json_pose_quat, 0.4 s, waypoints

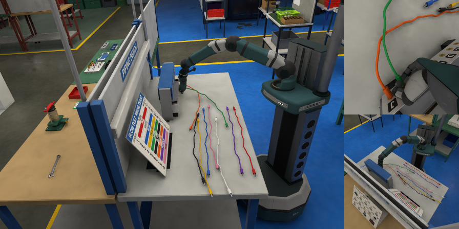R 519 -535 55, 5 -75 -66, 28 64 -71, 1, tips 24 36 105, 19 58 108, 6 45 63. Base. Camera 1117 1065 964, -25 -79 -55, -93 36 -9
{"arm": {"position": [0.519, -0.535, 0.055], "rotation": [0.078, 0.119, 0.903, -0.405], "gripper": 0.001, "thumb": [0.024, 0.036, 0.105], "index": [0.019, 0.058, 0.108], "middle": [0.006, 0.045, 0.063]}, "base": [0.000, 0.000, 0.000]}

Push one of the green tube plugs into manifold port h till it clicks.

{"arm": {"position": [0.514, -0.535, 0.057], "rotation": [0.080, 0.128, 0.900, -0.408], "gripper": 0.006, "thumb": [0.023, 0.031, 0.107], "index": [0.018, 0.062, 0.108], "middle": [0.007, 0.045, 0.062]}, "base": [0.001, 0.000, 0.002]}
